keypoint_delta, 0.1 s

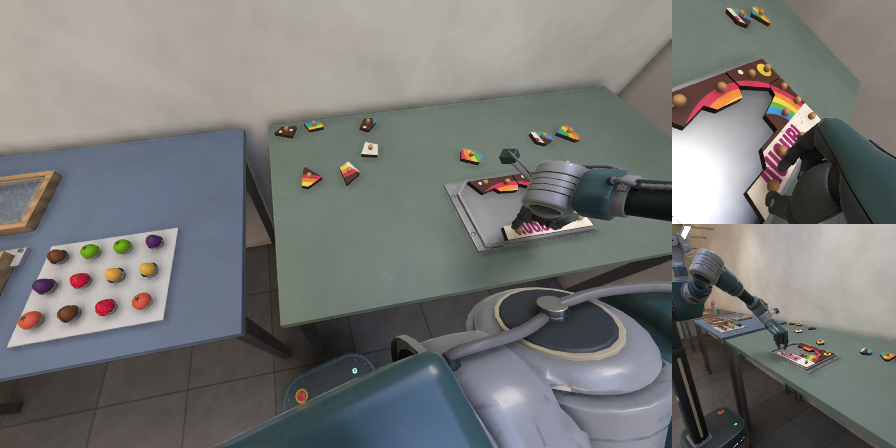R 440 513 322, 2 100 2, 92 -2 40, 13, tips 15 26 124, 15 65 126, 7 43 67, -10 41 59, -21 40 54. Base. Head -22 58. Camera 571, 0 85 53, 100 0 0

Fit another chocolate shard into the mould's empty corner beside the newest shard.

R467490530499501493501501507t500500500i500502500m500501505r500499502l500500504 B500500500
